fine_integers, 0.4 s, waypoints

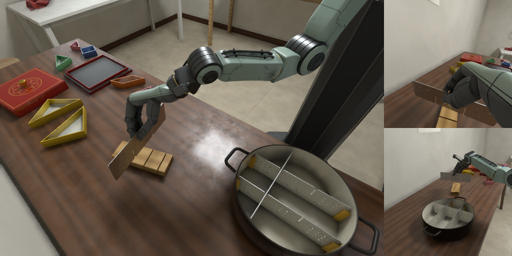R 802 -50 166, 49 26 -83, 63 -76 13, 0, tips 20 48 148, 28 64 150, 5 64 149, -16 62 145. Base. Camera 819 353 596, -28 -60 -75, -89 45 -3
80150,-5010,16608,-27474,-10502,-8784,0,1975,4803,14805,2765,6435,14972,513,6358,14900,-1642,6213,14487,0,0,0

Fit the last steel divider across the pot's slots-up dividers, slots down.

80150,-5010,18408,-27543,-10547,-8664,0,2146,6406,14200,2659,5470,14590,542,6069,14740,-1614,6028,14426,-13,0,0
